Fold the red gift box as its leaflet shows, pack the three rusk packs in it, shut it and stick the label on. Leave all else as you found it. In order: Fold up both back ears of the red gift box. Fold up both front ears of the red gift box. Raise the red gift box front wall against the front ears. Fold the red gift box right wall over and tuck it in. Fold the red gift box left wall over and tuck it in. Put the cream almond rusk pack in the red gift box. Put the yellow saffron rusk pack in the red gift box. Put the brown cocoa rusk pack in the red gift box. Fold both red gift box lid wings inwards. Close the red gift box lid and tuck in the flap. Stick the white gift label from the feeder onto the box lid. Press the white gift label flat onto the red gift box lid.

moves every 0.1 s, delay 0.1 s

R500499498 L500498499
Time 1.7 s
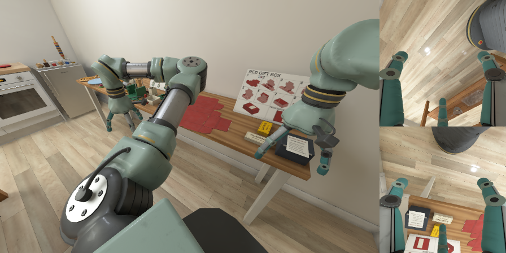C537 R568567311500600500435500576142t500418647i571541647m429541647e598516248 L432585361500600500565500424142t500582647i571459647m429459647e501527352 E550537

R500497498 L500497498
R500493498e499496502 L500492498e501495500
R500486499e499489502 L500486498e501488500
R500478499e499481502 L500478499e501480500
R499472498e499476502 L500473499e501475499
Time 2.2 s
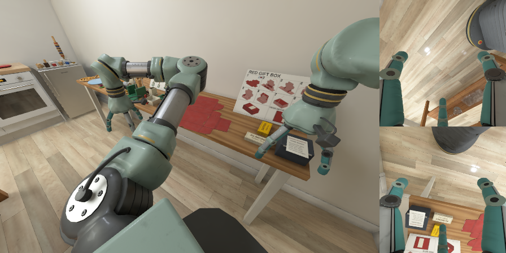C537 R568566311500600500435500576142t500418647i571541647m429541647e598515247 L432584361500600500565500424142t500582647i571459647m429459647e501525351 E550537

R499467498e498473502 L500467498e501472499
R499467498e498472502 L500467498e501471499
R500470499e499474502 L500469498e501473499
R500473498e499476502 L500473499e501475500
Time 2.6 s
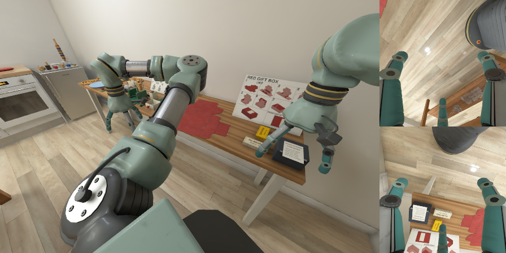C537 R568565311500600500435500576142t500418647i571541647m429541647e597515247 L433583361500600500565500424142t500582647i571459647m429459647e501526351 E550537

R500474498e499477502 L500474499e501476500
R500474498e499477502 L500474499e501476500
R500473498e499476502 L499473498e501476500
R500474498e499476502 L499473498e501476500
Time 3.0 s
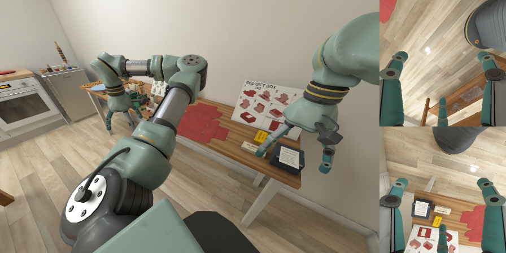C537 R568565311500600500435500576142t500418647i571541647m429541647e597514247 L433583361500600500565500424142t500582647i571459647m429459647e501524351 E550537

R500474498e499477502 L499473498e501476500
R499475498e499478502 L500474498e502477500
R499476499e500479503 L500476499e502478500
R500474499e499477503 L500474499e502476500
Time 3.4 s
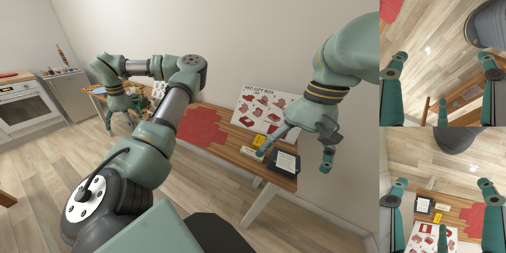C537 R568564311500600500435500576142t500418647i571541647m429541647e597514247 L432583361500600500565500424142t500582647i571459647m429459647e501524351 E550537

R500474499e500477502 L500474499e502475500
R500474498e500477502 L500474498e502476500
R499479497e502480503 L500479498e502480501
R500486498e501487503 L500486498e502487501
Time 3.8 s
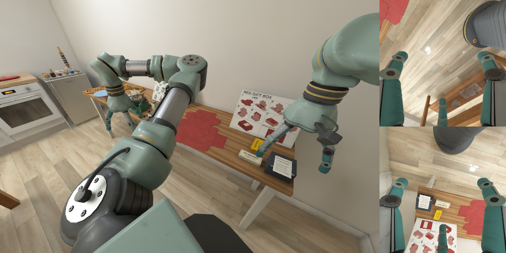C537 R568565311500600500435500576142t500418647i571541647m429541647e597514247 L432583361500600500565500424142t500582647i571459647m429459647e501525351 E550537

R500493498
hold
hold
hold
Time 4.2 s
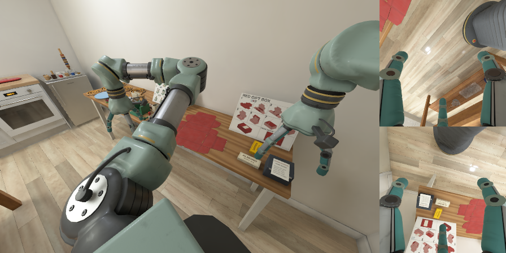C537 R568567311500600500435500576142t500418647i571541647m429541647e598516247 L432585361500600500565500424142t500582647i571459647m429459647e501527351 E550537

hold
hold
B500501500
B502505502
B506511504
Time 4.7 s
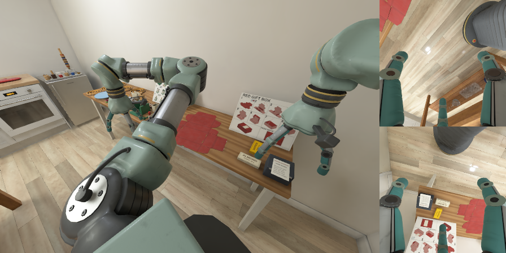C537 R568566311500600500435500576142t500418647i571541647m429541647e597516248 L432585361500600500565500424142t500582647i571459647m429459647e501527352 E550537

B509519507
B512526509
B515534511
B519540513
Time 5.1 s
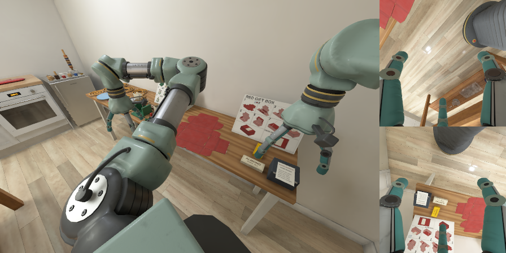C537 R568566312500600500435500576142t500418647i571541647m429541647e596516251 L432584362500600500565500424142t500582647i571459647m429459647e499527355 E550537

L498499500 B521546516
B523550518
B525555519
B527559520
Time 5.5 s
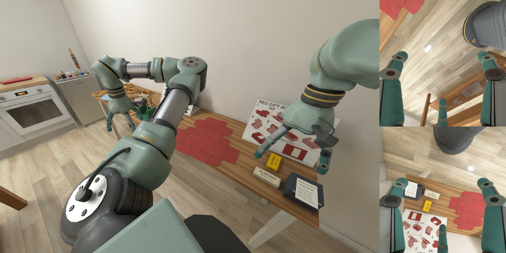C537 R568566311500600500435500576142t500418647i571541647m429541647e596516252 L432585362500600500565500424142t500582647i571459647m429459647e499527355 E550537

B529562522
B529564523
B530566523
B530567523
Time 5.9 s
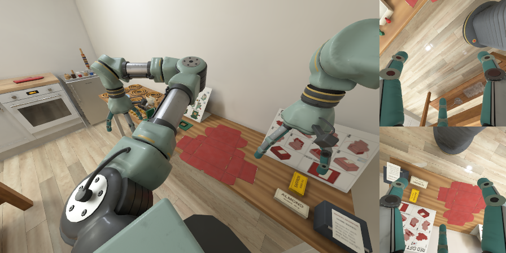C537 R568566311500600500435500576142t500418647i571541647m429541647e597516248 L432585362500600500565500424142t500582647i571459647m429459647e501527352 E550537

B531567523
B530565523
B529564522
B528561521
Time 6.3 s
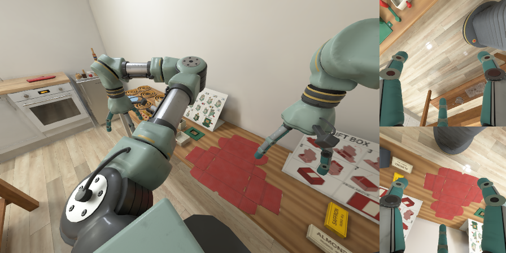C537 R568566311500600500435500576142t500418647i571541647m429541647e597516251 L432585361500600500565500424142t500582647i571459647m429459647e499527354 E550537

B526558520
B524553518
B522549517
B520543515
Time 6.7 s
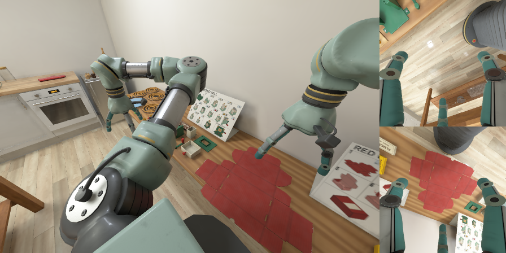C537 R568566310500600500435500576142t500418647i571541647m429541647e597516249 L432585361500600500565500424142t500582647i571459647m429459647e500526353 E550537

B518537513
B515531510
B511524508
B508517506
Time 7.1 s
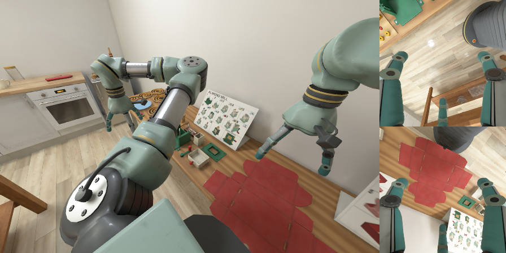C537 R568566310500600500435500576142t500418647i571541647m429541647e598516247 L433585361500600500565500424142t500582647i571459647m429459647e501526351 E550537

B504509504
hold
hold
hold
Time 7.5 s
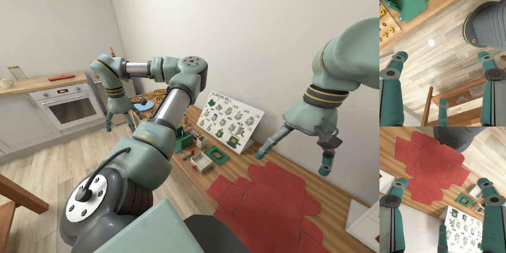C537 R568566310500600500435500576142t500418647i571541647m429541647e598516245 L433585360500600500565500424142t500582647i571459647m429459647e502526350 E550537

hold
hold
hold
hold
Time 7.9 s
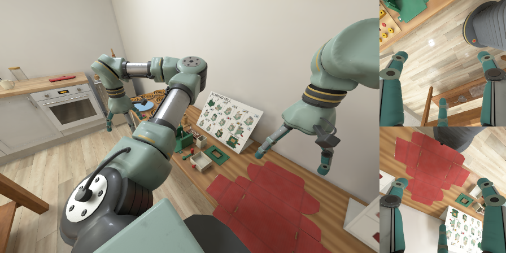C537 R568566311500600500435500576142t500418647i571541647m429541647e597516248 L432584362500600500565500424142t500582647i571459647m429459647e501527352 E550537

hold
hold
hold
R500499498
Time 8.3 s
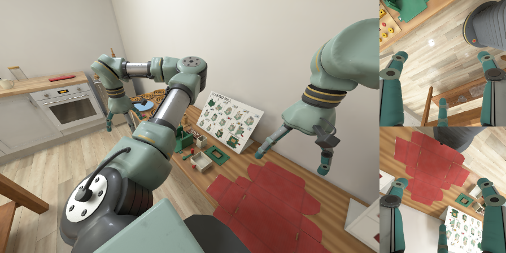C537 R568566311500600500435500576142t500418647i571541647m429541647e598516247 L432585361500600500565500424142t500582647i571459647m429459647e501527351 E550537

hold
E494502
E472510
E440522
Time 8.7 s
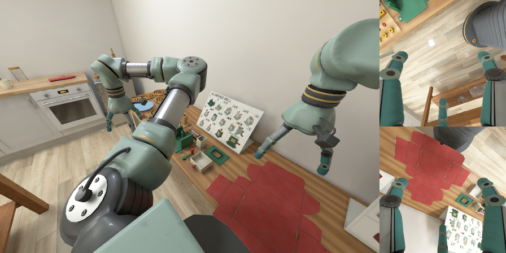C537 R567566312500600500434500575142t500418647i571541647m429541647e597516248 L431585361500600500566500425142t500582647i571459647m429459647e500526351 E549537

E404535
E377545
E364550
E367549
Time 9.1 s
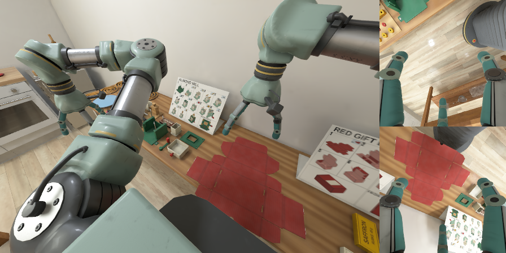C543 R539564329500600500415500552142t500418647i571541647m429541647e587514277 L395582335500600500585500447142t500582647i571459647m429459647e463524347 E532543

E387541
E421529
hold
hold
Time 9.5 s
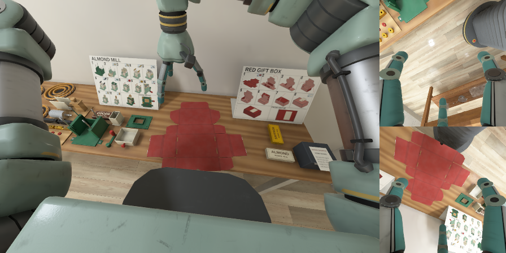C554 R485560337500600500400500503142t500418647i571541647m429541647e552510316 L356578271500600500600500496142t500582647i571459647m429459647e410520315 E502554

hold
hold
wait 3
Lt500492503i496502502m504502502
Lt500463510i487506506m512507506
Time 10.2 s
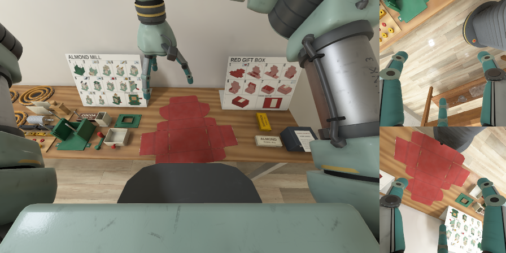C555 R480560336500600500400500499142t500418647i571541647m429541647e548509318 L355578265500600500600500501142t500582647i571459647m429459647e406520311 E500555

Lt500431507i467516510m532519510
Lt500410489i448526507m549529507
Lt500423476i459520504m539523504
Lt500456479i476512500
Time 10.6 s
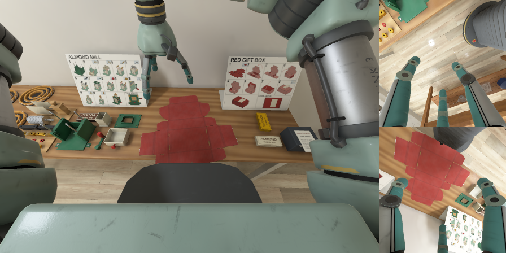C555 R480560336500600500400500499142t500418647i571541647m429541647e548509318 L355578265500600500600500501038t500499650i533477657m465480657e406520311 E500555

hold
Lt500495496i493504498m508505498
Lt500506504i486510488m514508489
Lt500518510i494507474m508504473
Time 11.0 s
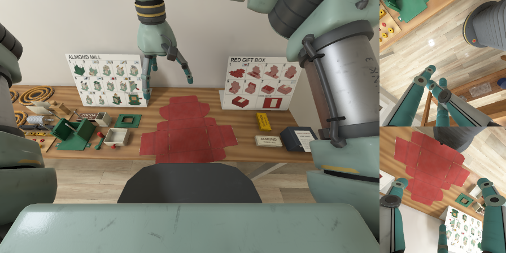C555 R480560336500600500400500499142t500418647i571541647m429541647e548509318 L355578265500600500600500501031t500470634i515487655m483491655e406520311 E500555

Lt500526512i500504459m501500459
Li510497465m491494464
Lt500520509
Li502497491m498497492
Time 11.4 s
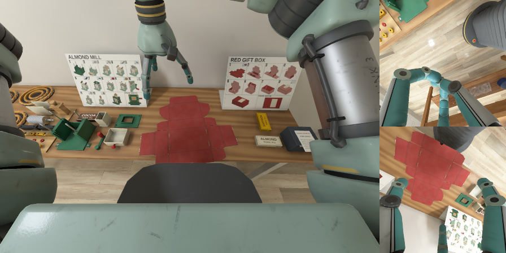C555 R480560336500600500400500499142t500418647i571541647m429541647e548509318 L355578265500600500600500501013t500487641i514494620m486494620e406520311 E500555

Lt500505502i502498497m498499497
Li501499498
Rt500508503i497498502m503498502
Rt500537510i482491507m517490507
